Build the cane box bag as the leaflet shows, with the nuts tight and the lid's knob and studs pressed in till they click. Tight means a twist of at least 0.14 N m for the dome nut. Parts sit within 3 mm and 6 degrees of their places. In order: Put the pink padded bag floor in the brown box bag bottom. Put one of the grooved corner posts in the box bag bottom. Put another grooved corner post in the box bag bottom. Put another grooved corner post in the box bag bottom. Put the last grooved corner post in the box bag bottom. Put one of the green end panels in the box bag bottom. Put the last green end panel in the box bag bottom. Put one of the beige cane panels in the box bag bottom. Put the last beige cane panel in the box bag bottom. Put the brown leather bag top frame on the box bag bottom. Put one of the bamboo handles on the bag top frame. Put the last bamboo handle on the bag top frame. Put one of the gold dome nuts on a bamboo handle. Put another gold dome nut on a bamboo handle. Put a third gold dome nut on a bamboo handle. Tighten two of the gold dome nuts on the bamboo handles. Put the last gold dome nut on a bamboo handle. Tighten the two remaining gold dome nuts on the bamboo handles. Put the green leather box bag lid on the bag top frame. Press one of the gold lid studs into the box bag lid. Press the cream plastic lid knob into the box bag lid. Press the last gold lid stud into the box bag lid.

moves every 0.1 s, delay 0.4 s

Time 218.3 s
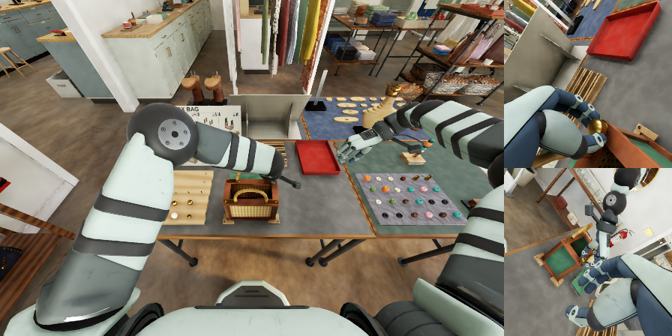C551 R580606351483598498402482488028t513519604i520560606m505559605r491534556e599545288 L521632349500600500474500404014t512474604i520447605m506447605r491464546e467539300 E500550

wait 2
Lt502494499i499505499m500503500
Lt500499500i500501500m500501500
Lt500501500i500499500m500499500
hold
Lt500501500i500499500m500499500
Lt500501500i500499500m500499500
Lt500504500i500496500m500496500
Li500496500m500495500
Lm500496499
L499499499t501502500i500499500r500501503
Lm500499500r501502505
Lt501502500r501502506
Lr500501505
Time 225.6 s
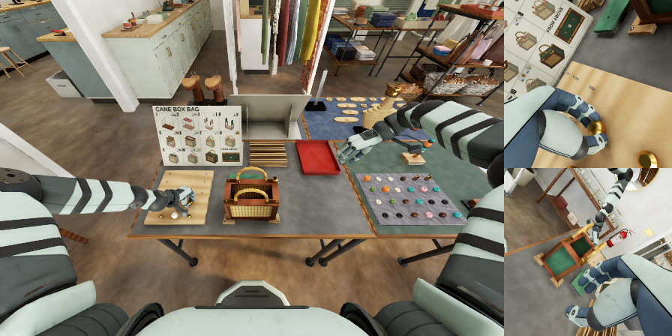C551 R580606351483598498402483488028t513519604i520560606m505559605r491534556e600546288 L431665343500600500474500403015t513475604i520448605m505446605r492466554e393561289 E500550

Lr500500498
L501496499r500500498
L505482498500501500500
L511467497t501492498m500504498r500499498
L523458495500501500500
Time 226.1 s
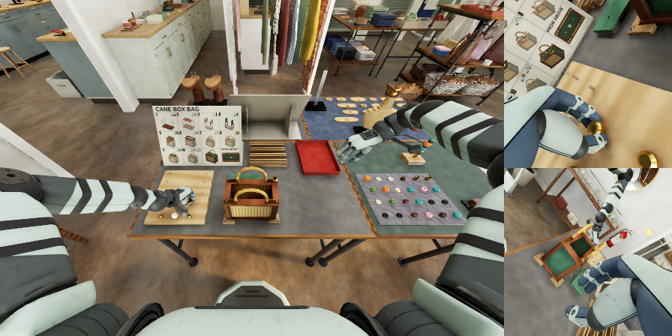C551 R580606351483598498402483488028t513519604i520560606m505559605r491534556e600546288 L431665343500600500474500403015t513475604i520449605m505447605r492466551e393561289 E500550

L535454493500502500500e514468500
L541453493500502501500e519468503
L541454493500502501500r500499499e524467503
L541455492500502500500e529464502
L541454492500503500500e531464499
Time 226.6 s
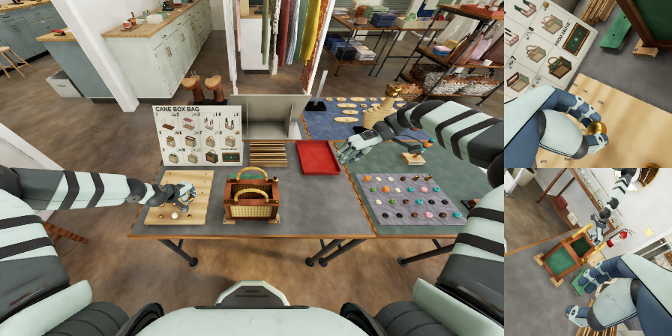C551 R580606351483598498402483488028t513519604i520560606m505559605r491534556e600546288 L437653342501600500473500404015t513475605i520449605m505447605r492465549e394552287 E500550

L541454492
L540454492499502500500
L541454492499502499500
L543458492500502499500
L549471490500503500500
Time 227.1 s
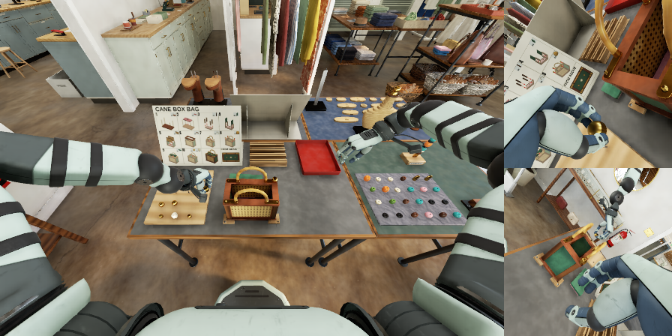C551 R580606351483598498402483488028t513519604i520560606m505559605r491534556e600546288 L459628338500600500469500405015t513475605i520449605m505447605r492464547e406533287 E500550

L555484489500504500500
L558494489500504500500
L559499489500503499500e549500509
L558504488500503499500e549505510
L553512488500503499500e549510510
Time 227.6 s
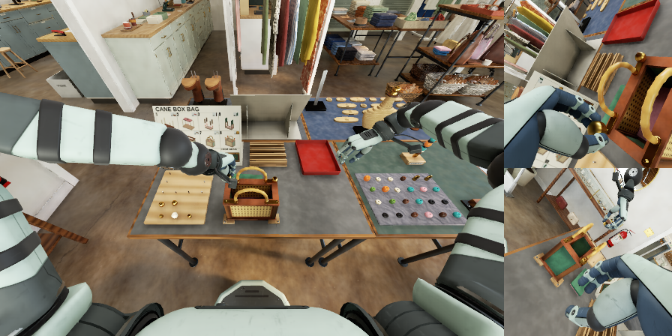C551 R580606351483598498402483488028t513519604i520560606m505559605r491534556e600546288 L483606334500600499465499406015t513475605i520449605m505447605r492464547e426516282 E500550

L537531491500502500500t500492498m500503499e543519515
L520548495501502500500m500504499
L508547497t500490497
L501537498t500489497i499505499m500505498
L499520498t500491497i499504498
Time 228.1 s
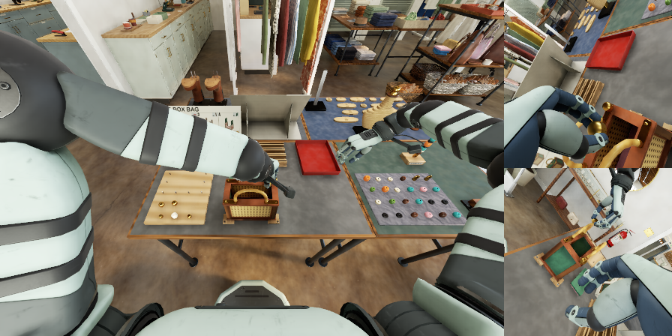C551 R580606351483598498402482488028t513519604i520560606m505559605r491534556e599546288 L515608328500600499459499409015t513475605i520449605m505447605r492464547e453517286 E500550

Lt500493498i499504499m500504498
hold
Li499503499
hold
hold
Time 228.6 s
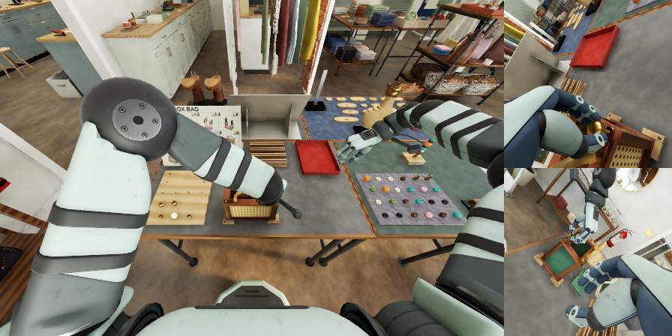C551 R579606351483598498402483488028t513519604i520560606m505559605r491534556e599545288 L521629326500600499458499409014t513475604i520449605m506447605r492464547e465528293 E500550

hold
hold
L498499499
hold
hold
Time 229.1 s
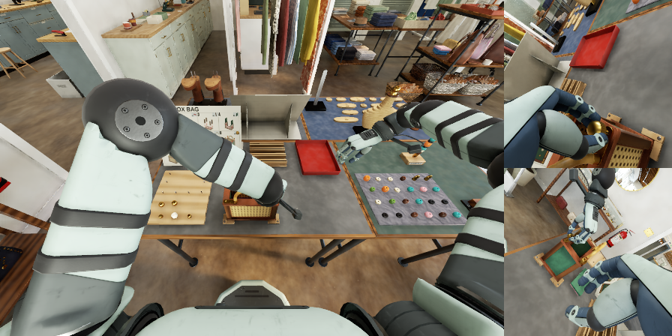C551 R580606351483598498402482488028t513519604i520560606m505559605r491534556e599546288 L521629326500600499458499409015t513475604i520449605m506447605r492464547e465528294 E500550

hold
L499501499
L500503499
L500504499
L500503499
L499503499
L499502499
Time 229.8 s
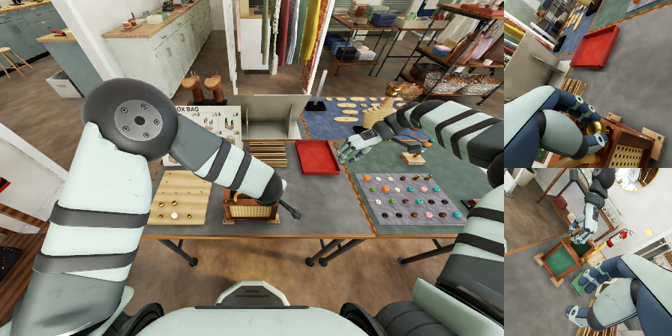C551 R580606351483598498402482488028t513519604i520560606m505559605r491534556e599546288 L520629327500600499458499409015t513475604i520449605m506447605r492464547e465528294 E500550

L499502499
L499502499
L499503499
hold
L498501499
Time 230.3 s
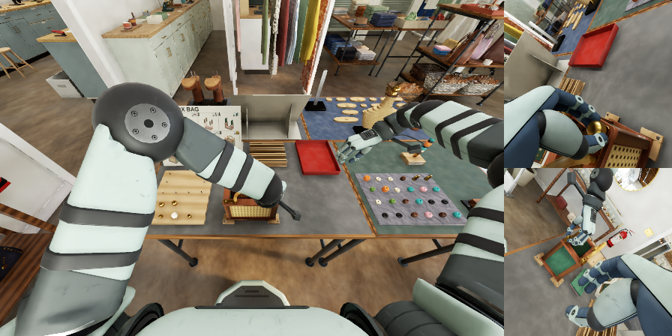C551 R580606351483598498402482488028t513519604i520560606m505559605r491534556e599546288 L521631327500600499458499409015t513475604i520449605m506447605r492464547e466530295 E500550

hold
hold
L499499499t501491498i499504499m499504499
hold
hold
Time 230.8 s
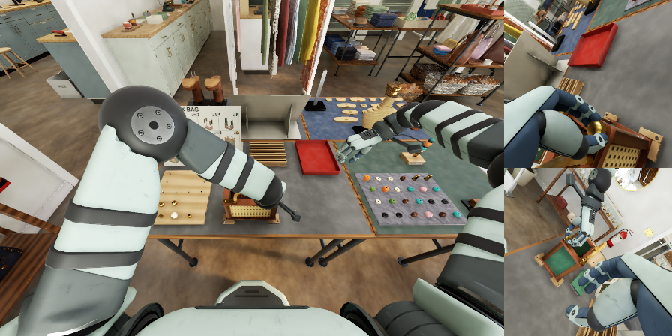C551 R580606351483598498402482488028t513519604i520560606m505559605r491534556e599546288 L521632327500600499458499409015t513475604i520449605m506447605r492464547e467531295 E500550

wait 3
L498500499t500495499i500502500m500502500
Lt500499500i500499500m500500501
Lt500501500m500499500
Lt500501500
Lt500501500i500499500m500499499
L499499499t500501500i500499500m500499500
Lt500505500i500495500m500495500
Li500492500r500501504
Li500494500
Lt500501500i500497500r500501505
Lr500501504
Lr500501504
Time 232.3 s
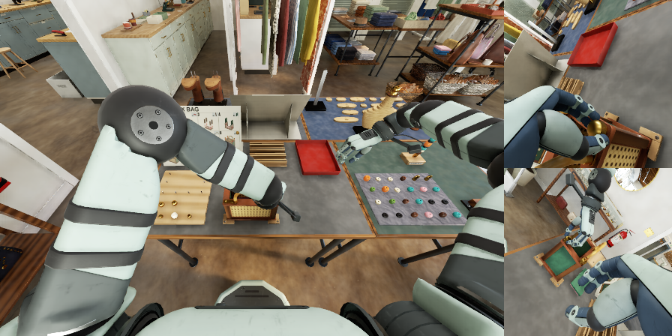C551 R580606351483598498402482488028t513519604i520560606m505559605r491534556e599545288 L521632327500600499458499409020t513478605i520446605m505444605r492464547e467531295 E500550

hold
hold
hold
hold
L499482499t500501500i500499500m500498500
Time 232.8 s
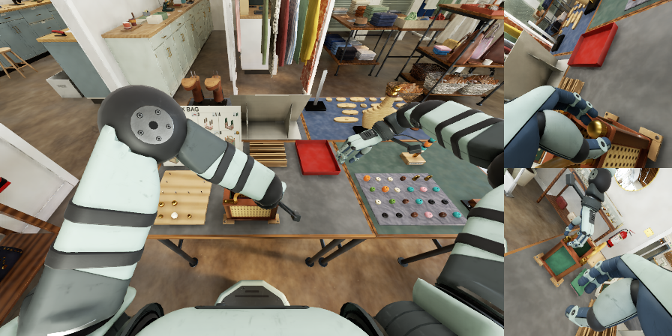C551 R580606351483598498402482488028t513519604i520560606m505559605r491534556e599546288 L521632327500600499458499409028t513481605i520440605m505440605r492466554e467531295 E500550

L499463499
L498448499m500499500
L494444499500499500500
L477456501500497500500t500501500
L458474504500495500500
L446488507499494500500
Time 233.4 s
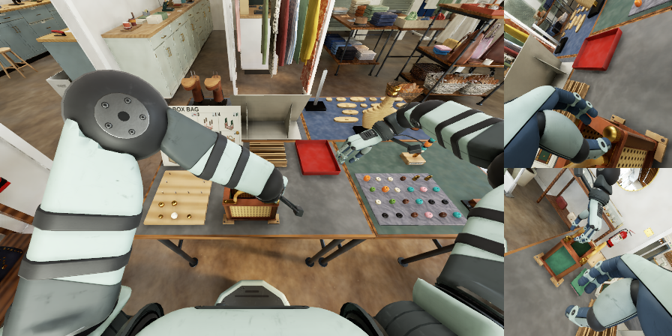C551 R580606351483598498402482488028t513519604i520560606m505559605r491534556e599545288 L521622327500600500458499409030t513482605i520439605m505439605r492466555e464526292 E500550

L440497508499493500500
L439500507500493500500e452502497
L439501506500493500500
L441508506500493500500
L444517506500494500500
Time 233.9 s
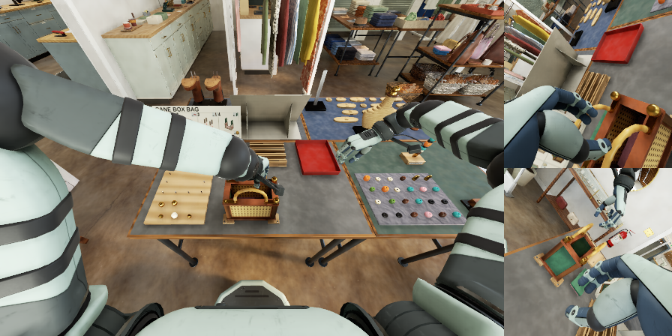C551 R580606351483598498402482488028t513519604i520560606m505559605r491534556e599546288 L502605329500600499465499406031t513482605i520439605m505439605r492466555e445514283 E500550

L447527506500494501500
L450534505500494501500
L452537505500495500500
L452537505500495500500
L452537504501494500500e465534501
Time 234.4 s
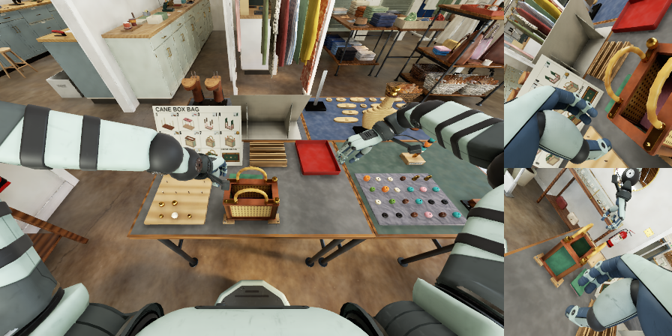C551 R580606351483598498402482488028t513519604i520560606m505559605r491534556e599546288 L470610334501600499477499403031t513482605i520439605m505439605r492466555e420518281 E500550

L453537504501494500500e466536498
L453537504500495501500e470535495
L452537505500495501500
L452537505500494500500
L454536505500494500500
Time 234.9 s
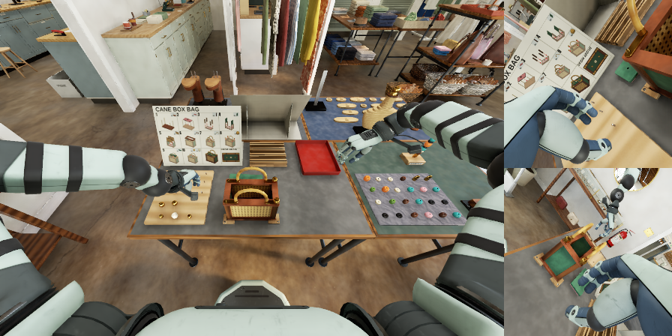C551 R580606351483598498402482488028t513519604i520560606m505559605r491534556e600546288 L444631337501600500488500401031t513482605i520439605m505439605r492466555e401533282 E500550

L461530503501496500500
L471522502501497500500
L485511501
L496503499
L500499499
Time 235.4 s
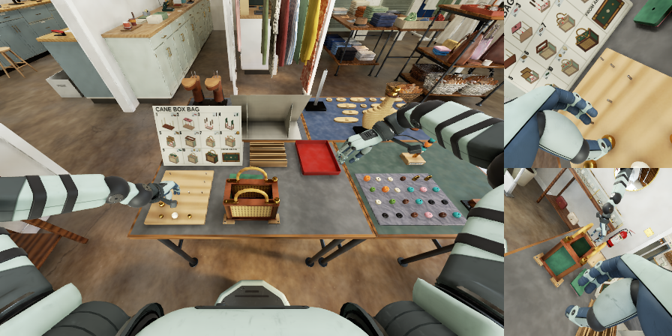C551 R580606351483598498402483488028t513519604i520560606m505559605r491534556e600546288 L419651340500600499498499400031t513482605i520439605m505439605r492466555e387551278 E500550

hold
hold
hold
L501499499
L502499499
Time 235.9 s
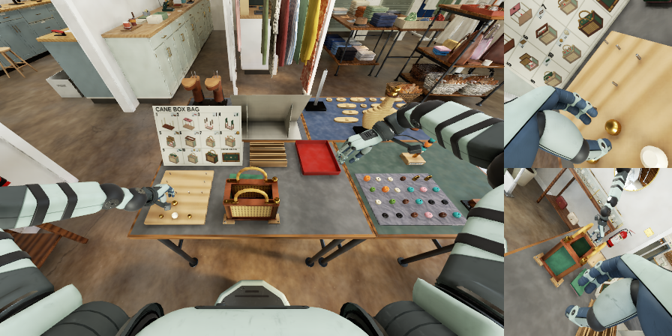C551 R580606351483598498402483488028t513519604i520560606m505559605r491534556e600546288 L413656341500600500500500400031t513482605i520439605m505439605r492466555e384555277 E500550

hold
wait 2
L501511502t500499500i500501500m500501500
L502523505
L502523504
L501516501t500499500i500501500
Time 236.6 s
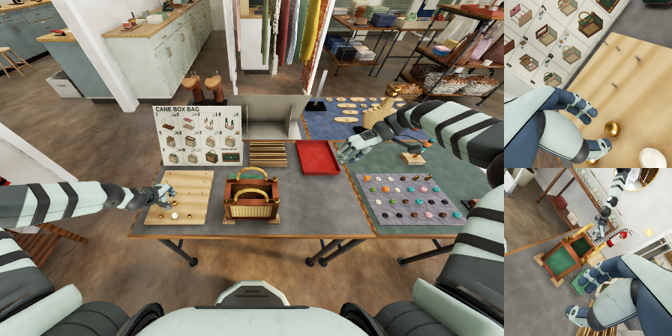C551 R580606351483598498402483488028t513519604i520560606m505559605r491534556e600546288 L413656341500600500500500400031t513482605i520439605m505439605r492466555e385555277 E500550

L500508499
hold
hold
Lt500498500i500502500m500502500
L500500499t500495500i500505500m500505500
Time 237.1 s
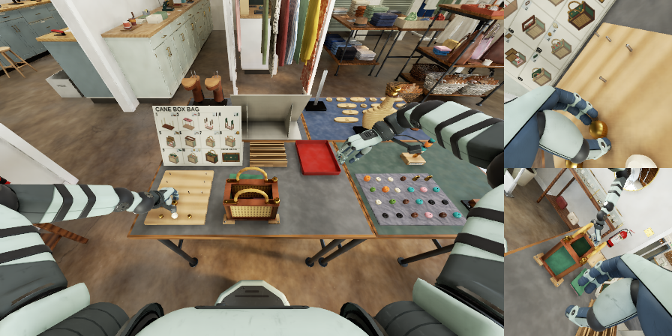C551 R580606351483598498402483488028t513519604i520560606m505559605r491534556e600546288 L414665342500600499500499400029t513481605i520440605m505440605r492466555e387560283 E500550

Li500505500m500505500
Lt500495500i500506500m500505500
Lt500496500i500505500m500505500
Lt500499500i500501500m500501500
Lt500495499i500502499m500502499
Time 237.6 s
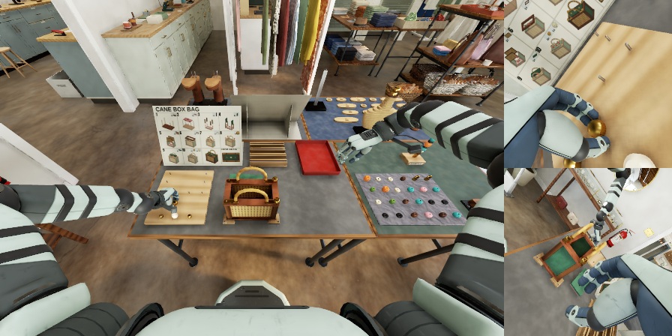C551 R580606351483598498402483488028t513519604i520560606m505559605r491534556e600546288 L414666343500600500500500400023t513479605i520443606m505443605r492466555e387561283 E500550

Lt500491497i499503498m500504498r500500498
Lt500489496i499505498
Lm500505498r500500497
Lt500490497i499506499m500507498
Lr500500498
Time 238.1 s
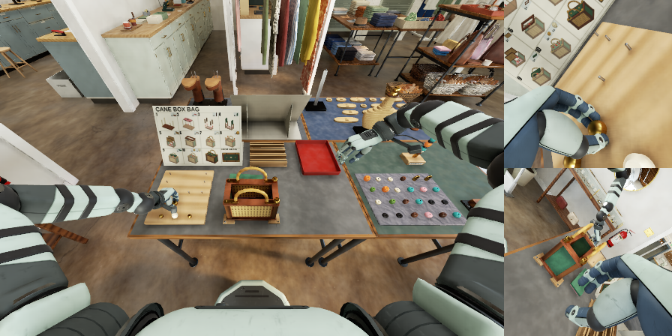C551 R580606351483598498402483488028t513519604i520560606m505559605r491534556e600546288 L414666343500600500500500400016t513476605i520447605m505446606r492466555e387561283 E500550

Lr500500498
R498500498500502500500 L501496499
R485504498500513499500 L506483498m500506497r500500498
R472507498500524497500 L514469495500499500500e499482492
R466507496500529497500 L529463491500498500500r500500498e505478498
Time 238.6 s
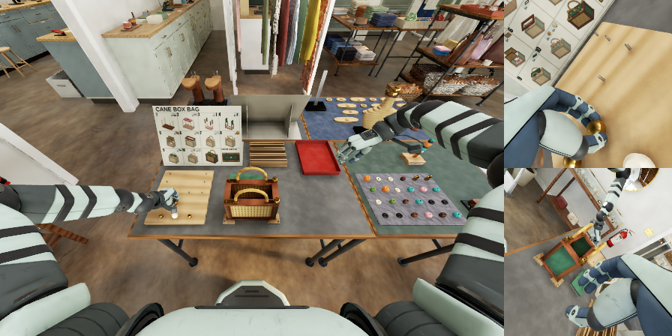C551 R580606351483598498402483488028t513519604i520560606m505559605r491534556e600546288 L414666343500600500500500400014t513474604i520448605m505447606r492466552e387561283 E500550

R464507496500531497500 L543462488500498500500
R464508498500532497500 L550464488500498500500
R463509499500533497500 L550465488500498500500r500499499
R462509499499533498500 L550465488500498500500
R462509499499532498500 L550464487500498500500
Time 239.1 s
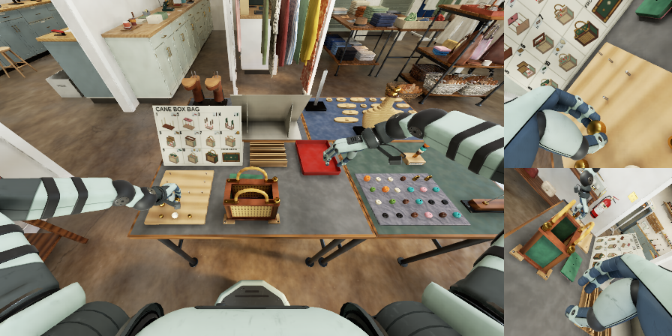C551 R568609351487599503404486523028t513519604i520560606m505559605r491534556e608547280 L424653340501600500502500400014t513474604i519448605m505447605r492466549e388554281 E500550

R462509498498532498500 L550465486500498500500
R463508498498533498500 L550466486500498500500r500499499
R463508499498533498500 L551471486500497500500
R462509499498532499500e446482537 L550480486500497499500e555481500
R462509499498532499500e436485537 L536501490
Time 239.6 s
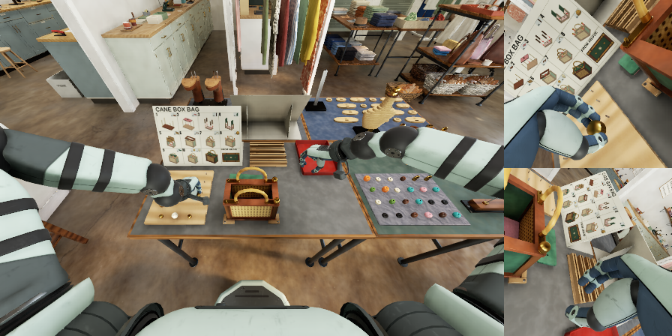C551 R547615350495600506435492575028t513519604i520560606m505559605r491534556e610547277 L451633333500600500505500400014t513474604i519448605m505447605r492465548e408535290 E500550

R464509499498531499500e431490532 L518518495
R469513500498525500500 L506516498
R479518499499517500500
R491512498500509500500 L501499498500500500500
R499503498
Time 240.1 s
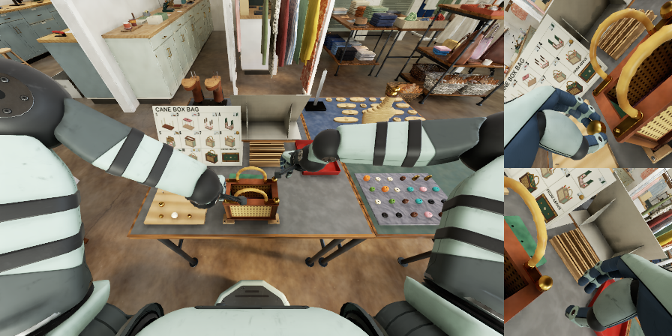C551 R527620350500600502489498599028t513519604i520560606m505559605r491534556e584537295 L474626327500600500509500400014t513474604i519448605m505447605r492464547e437523293 E500550

hold
hold
hold
hold
R500500500 L498500499
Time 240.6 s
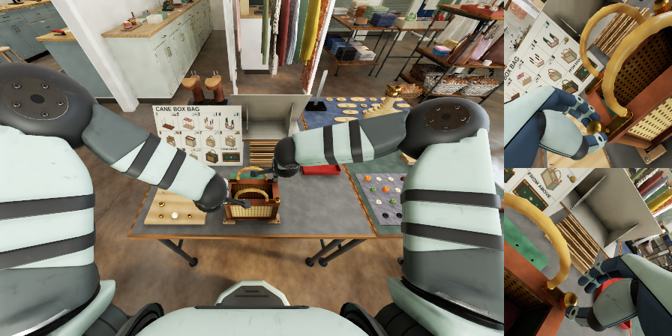C551 R520625350500600501511499599028t513519604i520560606m505559605r491534556e566538302 L476628327500600500509500400014t513474604i519448605m505447605r492464547e442525295 E500550

R501500500
L499500498
hold
hold
hold
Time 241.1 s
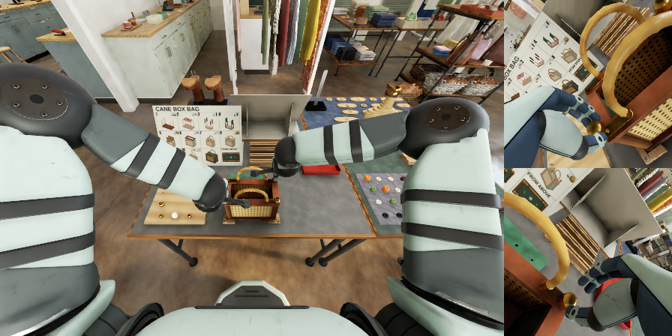C551 R521625350500600500511500599028t513519604i520560606m505559605r491534556e566538302 L475628327500600500509500400014t513474604i519448605m505447605r492464547e442525295 E500550

L501501499
L502503500
L502503500
L501503499
L500502499
L500502499
L500502499t501490498
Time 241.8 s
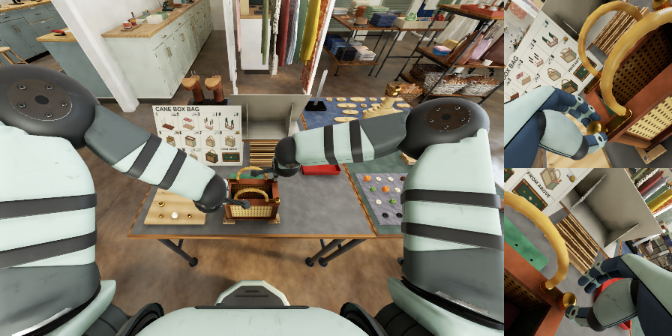C551 R521625350500600500511500599028t513519604i520560606m505559605r491534556e566538302 L476629327500600500509500400014t513474604i519448605m505447605r492464547e442526295 E500550

L500503499
L500503499
Li500504498
Lt500493498i500503499m499504499
L499500498
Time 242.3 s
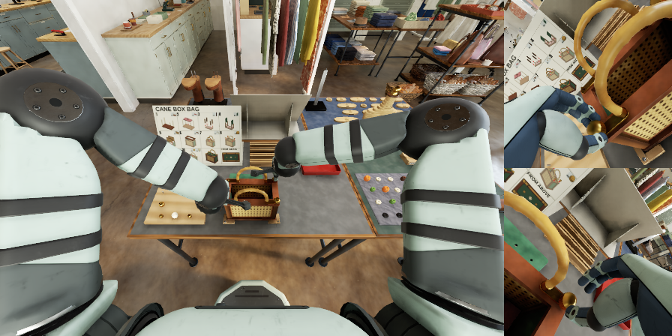C551 R521625350500600500511500599028t513519604i520560606m505559605r491534556e566538302 L476631327500600500509500400014t513475604i519448605m505447605r492464547e443527296 E500550

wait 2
R499507499i500499500
R499513498499500500500
R499512498
R500509499t500502500i500498500m500498500 L500500499t500492498i499505499m501505498
R500505499t500505500i500494500m500495500 Lt500491498
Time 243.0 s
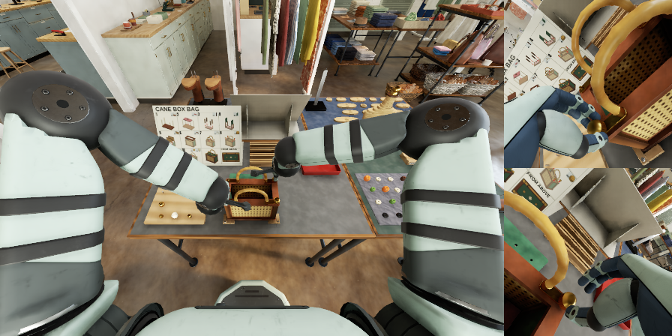C551 R521625350500600500511500599028t513519604i520560606m505559605r491534556e566538302 L476632327500600500509500400015t514474604i520448605m504447605r492464547e443528297 E500550

R500502499 Lt500490497i499505498
Rt500504500m500495500 Lm500506498
Rt500501500m500499500
Rt500507498i500496499m500497499r500500499
Rt501510497i499494498m500496498r500500497
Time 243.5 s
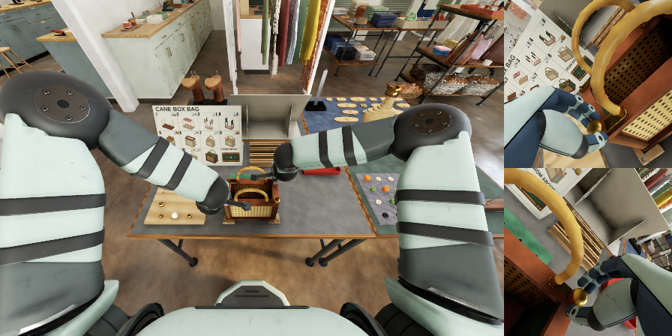C551 R521631350500600499511500599024t513521604i520557606m505558605r491534556e565541304 L476632327500600500509500400014t514475604i520448605m505447605r492464547e444528297 E500550

Rt500508498i499496499m500497499
Rt500509498i499495499m500496499
Rt500510497i499494498m500495498r500500498
Rt501512497i499493498m500494498r500500498
R500499498r500500498
Rt501511497i499494498m500495498r500500498
Rr500500498
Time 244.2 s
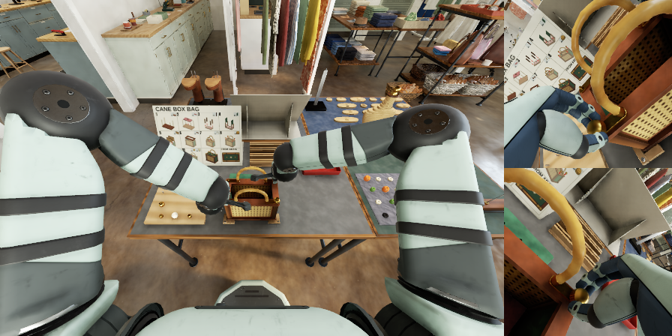C551 R521631350500600499511500599015t513525604i520552605m505553605r491534552e565541304 L476632327500600500509500400014t514474604i520448605m505447605r492464547e444528297 E500550

Rt500509497i499495498m500496498r500501498
Rt500508498r500501498
hold
R500499499500508500500r500501498 L499500498500508500500
R500499499500522500500t500510497i499493498m500495498 L498499498500524500500t499491497i499504499
R499499498500533500500t500512496r500501499e459501505 L497499498499535500500m500505498e443506494
R499499498500538499500t501513496m499494498e449496499 L497500498500538500500t498492498
R500498498501538499500e443493493 L498499498500538500500
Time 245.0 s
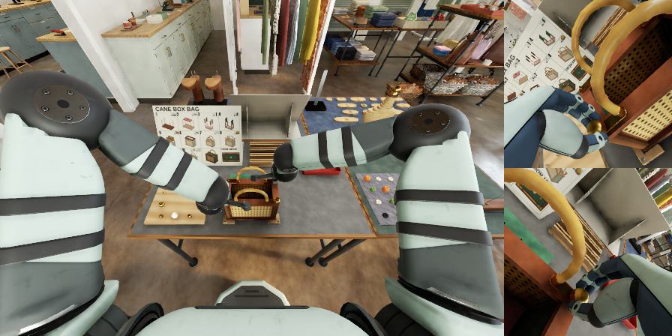C551 R520631350500600499512501599015t513525604i520552605m505553605r491535548e565541304 L476632327500600500507500400014t514474604i520448605m505447605r492464547e443528297 E500550

R500498499501538499500i499493498e447498491 L498500498500538500500t497491498
R500498499501530500500t501507498i500496499m500496499e463504494 L498500499500530500500t499495499i500503500m500503499
R500498499500512500500t500501500i500499500m501500500 L499500500500512500500t500500499i500501500m500501500
R502499499500492500500t500499500i500501500m501501500 L501500499500493500500t500501500i500500499m500500499
R503499499500474501500 L501500498500475501500t500501500m500499500
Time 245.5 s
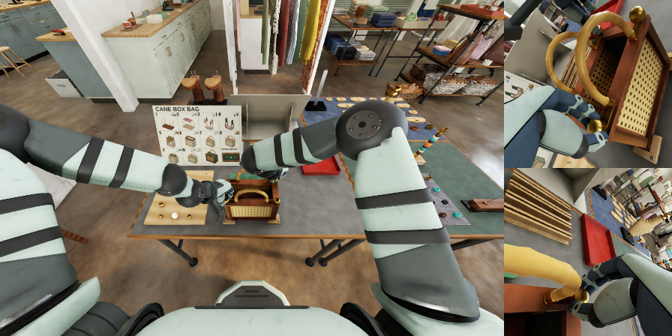C551 R521632350500600499569500572014t512526604i520552605m505553605r491536547e543540304 L476632327500600499445499416014t515474604i520447605m505447605r492464547e417533293 E500550

R502499498500464501500t500499500i499501500m500501500 L501499498500465500500t500501500i499500500e540485512
R502499498500462500500i500501500 L502498499500462500500t500502500i499500500m500499500
R501500498500462500500t499499500i500502500m500502500 L501499499500463500500i499499500m500498500
R500500498500463501500t499499499 L501499499501463500500t500502500
R501500499500460501500i500501499 L502499499501460500500
